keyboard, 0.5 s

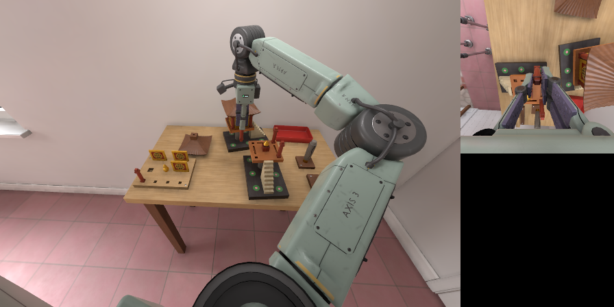R 43 324 504, -1 100 0, -3 0 100, 15. Base. Camera 547, 0 68 73, 100 0 0

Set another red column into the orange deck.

> d44 f17 w14 q1 x2
